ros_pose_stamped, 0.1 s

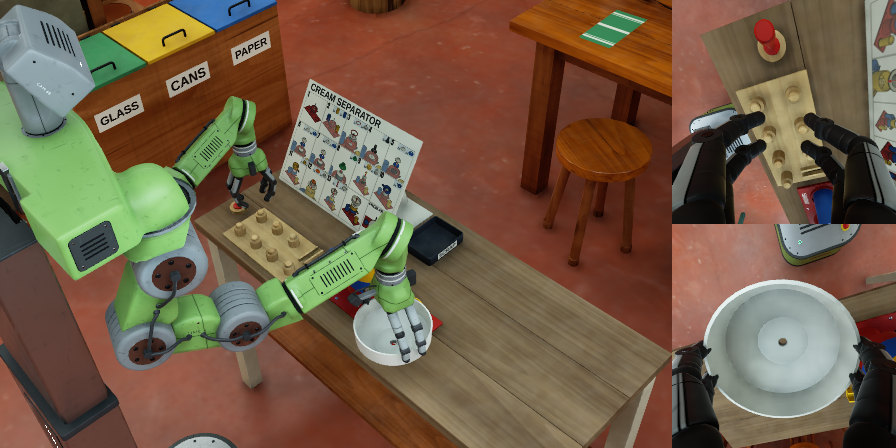R 452 -316 922, 0 0 -100, 26 96 0, 126, tips 18 -84 139, 18 81 142, -18 81 141, -18 -85 140. L 542 281 859, 0 -1 -100, 95 -31 0, 42, tips 18 29 147, 18 -29 147, -18 -29 146, -18 29 147. Base. Camera -266 -1078 2174, 45 58 -68, 74 -67 -7
right_pose: {position: {x: 0.4519, y: -0.3158, z: 0.9220}, orientation: {x: 0.134, y: 0.991, z: 0.000, w: 0.001}}
right_gripper: {position: 0.1261}
right_thumb: {thumb_x: 0.0184, thumb_y: -0.0842, thumb_z: 0.1394}
right_index: {index_x: 0.0184, index_y: 0.0811, index_z: 0.1416}
right_middle: {middle_x: -0.0184, middle_y: 0.0813, middle_z: 0.1415}
right_ring: {ring_x: -0.0184, ring_y: -0.0845, ring_z: 0.1397}
left_pose: {position: {x: 0.5416, y: 0.2814, z: 0.8588}, orientation: {x: 0.809, y: 0.587, z: -0.003, w: 0.001}}
left_gripper: {position: 0.0422}
left_thumb: {thumb_x: 0.0183, thumb_y: 0.0291, thumb_z: 0.1465}
left_index: {index_x: 0.0184, index_y: -0.0290, index_z: 0.1465}
left_middle: {middle_x: -0.0184, middle_y: -0.0287, middle_z: 0.1464}
left_ring: {ring_x: -0.0184, ring_y: 0.0287, ring_z: 0.1467}
base: {forward: 0.0000, left: 0.0000, turn_left: 0.000}

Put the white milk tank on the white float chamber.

right_pose: {position: {x: 0.4522, y: -0.3179, z: 0.9215}, orientation: {x: 0.134, y: 0.991, z: 0.001, w: 0.001}}
right_thumb: {thumb_x: 0.0176, thumb_y: -0.0632, thumb_z: 0.1468}
right_index: {index_x: 0.0194, index_y: 0.0443, index_z: 0.1506}
right_middle: {middle_x: -0.0174, middle_y: 0.0446, middle_z: 0.1505}
right_ring: {ring_x: -0.0174, ring_y: -0.0445, ring_z: 0.1507}
left_pose: {position: {x: 0.5419, y: 0.2795, z: 0.8592}, orientation: {x: 0.809, y: 0.587, z: -0.002, w: 0.001}}
left_gripper: {position: 0.0423}
left_thumb: {thumb_x: 0.0183, thumb_y: 0.0292, thumb_z: 0.1465}
left_index: {index_x: 0.0184, index_y: -0.0296, index_z: 0.1465}
left_middle: {middle_x: -0.0184, middle_y: -0.0286, middle_z: 0.1466}
left_ring: {ring_x: -0.0184, ring_y: 0.0290, ring_z: 0.1468}
base: {forward: 0.0001, left: -0.0005, turn_left: 0.001}
